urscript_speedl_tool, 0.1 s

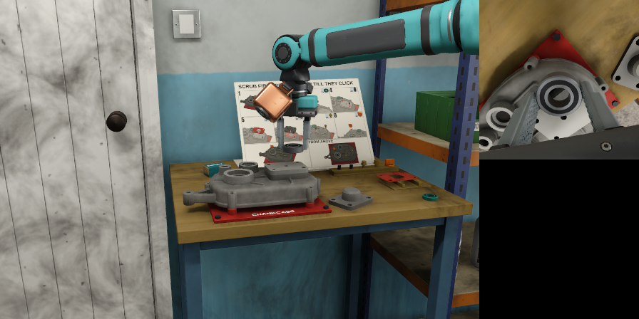R 131 230 1024, 0 100 0, 95 0 -31, 51. Camera 360, 0 25 97, 100 2 0

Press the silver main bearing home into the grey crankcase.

speedl(in_tool([-0.186, -0.152, 0.002, 0.00, 0.00, 0.00]), a=5)
rq_move(160)
